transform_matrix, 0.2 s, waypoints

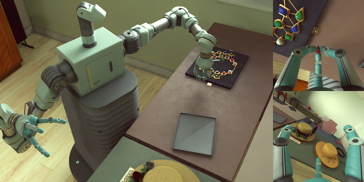R 314 -383 293, 90 43 -7, 43 -90 5, 142, tips 0 -82 147, 71 41 147, -71 41 147. L 302 515 65, 0 0 -100, 98 -18 0, 11, tips 0 13 146, 12 -7 146, -12 -7 146. Base. Camera 1154 -557 1222, -60 43 -68, 62 78 -6
right matrix: 0.041 0.431 0.901 0.314 0.080 -0.900 0.428 -0.383 0.996 0.054 -0.071 0.293; gripper: 0.142; thumb: 0.000 -0.082 0.147; index: 0.071 0.041 0.147; middle: -0.071 0.041 0.147
left matrix: 0.179 0.984 -0.001 0.302 0.984 -0.179 0.001 0.515 0.001 -0.002 -1.000 0.065; gripper: 0.011; thumb: 0.000 0.013 0.146; index: 0.012 -0.007 0.146; middle: -0.012 -0.007 0.146
base: 0.000 0.000 0.000

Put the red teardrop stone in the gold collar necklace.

right matrix: 0.040 0.431 0.901 0.314 0.079 -0.901 0.427 -0.383 0.996 0.054 -0.070 0.293
left matrix: 0.314 0.949 -0.002 0.256 0.949 -0.314 0.000 0.561 -0.001 -0.002 -1.000 0.065; gripper: 0.000; thumb: 0.000 0.007 0.143; index: 0.004 -0.002 0.142; middle: -0.005 -0.003 0.142
